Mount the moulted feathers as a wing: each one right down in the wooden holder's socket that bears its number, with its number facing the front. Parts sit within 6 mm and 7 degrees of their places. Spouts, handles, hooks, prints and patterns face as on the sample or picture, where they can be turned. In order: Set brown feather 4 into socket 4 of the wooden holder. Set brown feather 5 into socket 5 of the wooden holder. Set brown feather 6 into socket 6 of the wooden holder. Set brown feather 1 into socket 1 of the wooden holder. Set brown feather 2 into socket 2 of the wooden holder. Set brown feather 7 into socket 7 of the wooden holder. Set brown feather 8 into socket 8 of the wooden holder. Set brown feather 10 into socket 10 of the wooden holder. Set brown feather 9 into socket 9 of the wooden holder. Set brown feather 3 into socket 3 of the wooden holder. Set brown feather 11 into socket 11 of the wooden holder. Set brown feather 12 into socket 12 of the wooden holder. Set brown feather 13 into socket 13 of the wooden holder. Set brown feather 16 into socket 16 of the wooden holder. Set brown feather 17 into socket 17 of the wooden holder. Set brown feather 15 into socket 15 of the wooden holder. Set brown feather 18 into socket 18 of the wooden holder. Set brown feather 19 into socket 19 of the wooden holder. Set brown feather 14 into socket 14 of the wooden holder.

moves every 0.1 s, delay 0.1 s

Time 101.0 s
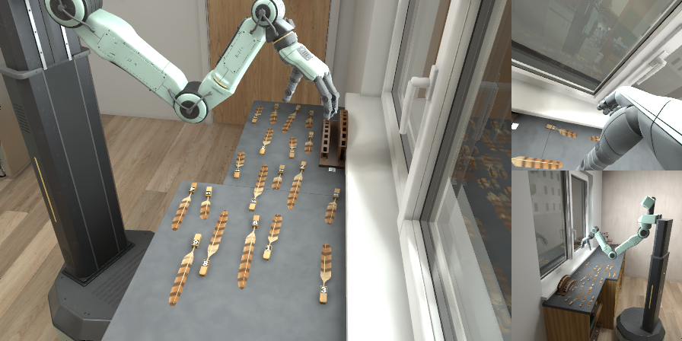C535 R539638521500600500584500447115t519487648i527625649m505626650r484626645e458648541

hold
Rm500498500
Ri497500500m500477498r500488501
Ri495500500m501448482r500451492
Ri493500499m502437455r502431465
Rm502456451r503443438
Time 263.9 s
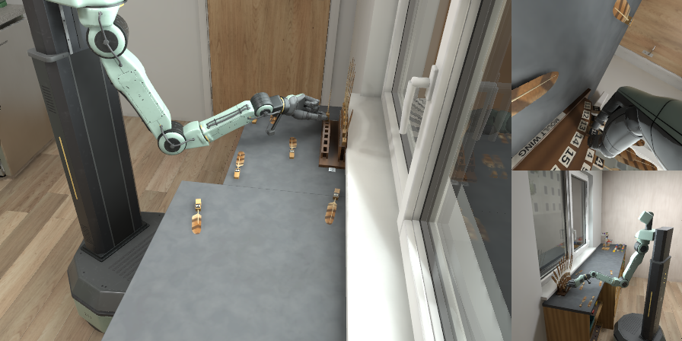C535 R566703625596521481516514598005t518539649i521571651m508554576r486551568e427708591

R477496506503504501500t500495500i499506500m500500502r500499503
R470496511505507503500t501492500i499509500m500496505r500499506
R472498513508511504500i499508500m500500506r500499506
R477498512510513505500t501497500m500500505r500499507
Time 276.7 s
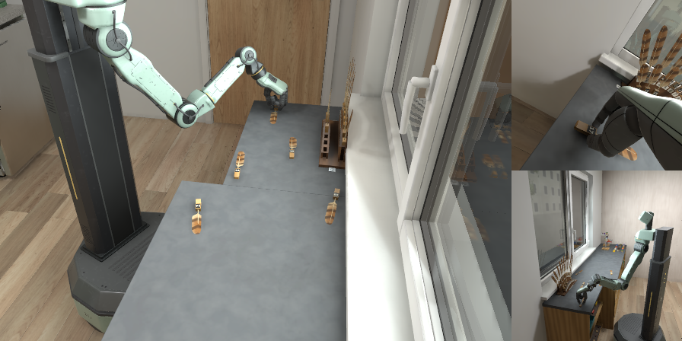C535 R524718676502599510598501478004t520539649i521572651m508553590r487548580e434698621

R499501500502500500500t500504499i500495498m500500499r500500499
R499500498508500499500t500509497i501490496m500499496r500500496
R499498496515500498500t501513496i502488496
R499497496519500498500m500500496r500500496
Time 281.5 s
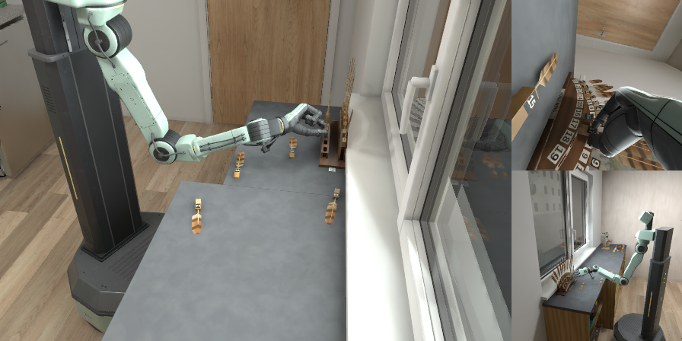C535 R563699593594535498515464592002t519541648i521570650m509554576r487552567e425709578

R501509503499499502500
R501510503498499502500
R501508502
R501506501500500501500
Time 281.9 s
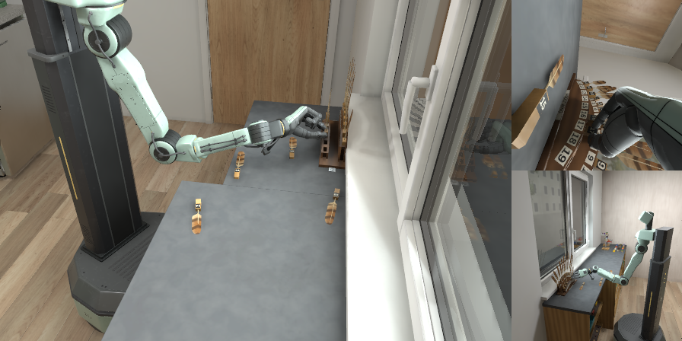C535 R563702594593536498515466593002t518541648i521571650m509554576r487552567e425709578

hold
R500504501
Rt505512497i502488496
hold
Rt504509498i501491497
Rt501503499i500497499
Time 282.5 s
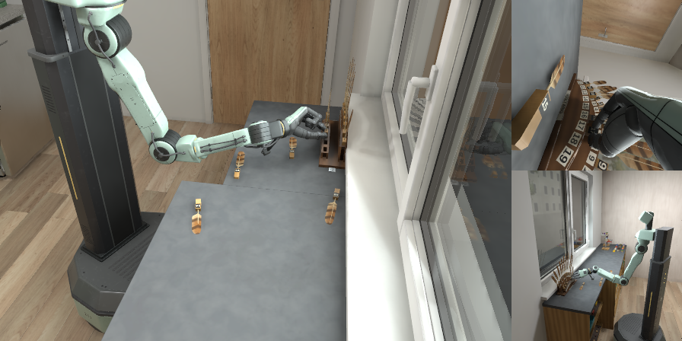C535 R563702594593537498515466593002t519541648i521571650m509554576r487552567e425709578

R499503501t500499500i500500499
R497502500i500501500
R494501500t500499500
R490499499t500499500
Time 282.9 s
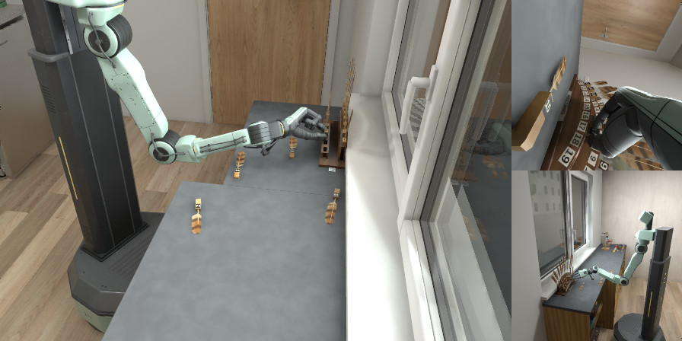C535 R562703594593537498515466593004t518540648i521573650m509554576r487552567e424710578

R486497499499501500500t500497500i500502500
R481495499500502506500t500493500i499507500m500498503r500498504
R478495499501504513500t501494500m500500505r500499506
R481497499502508517500t501496501m500497507r500499506
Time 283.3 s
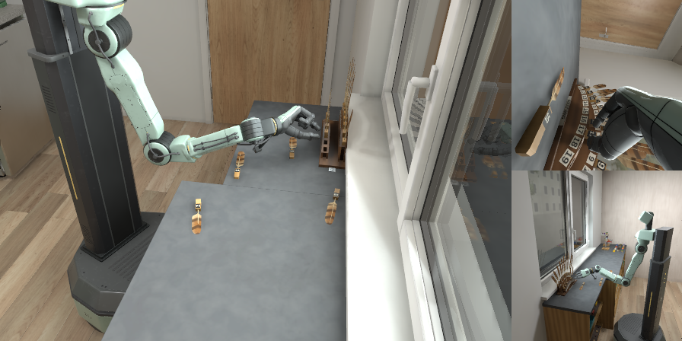C535 R552701593587549494524468592013t519533648i520579650m509553580r487551572e419711579

R486499500503510519500t501498501i500502500m499500508r500499506
R489499501503512519500i500501500r500498505
R491499500505516518500m500502504r500498505
R491500501506518518500m500500503r500499503
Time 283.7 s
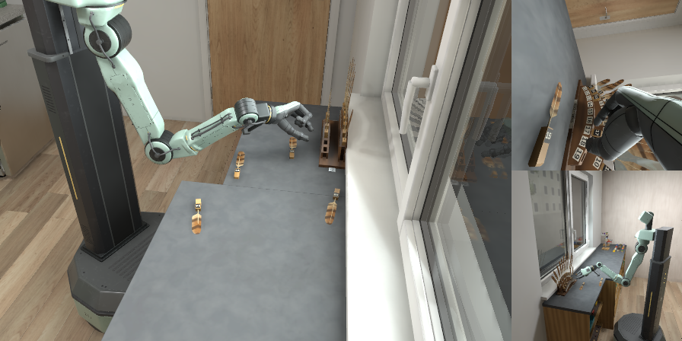C535 R547702593570569483547472584016t519532649i521581650m508552587r487548578e421711581

R491502501506520518500m500500503
R492503501507524516500
R492503501508527515500
R492504501509530514500
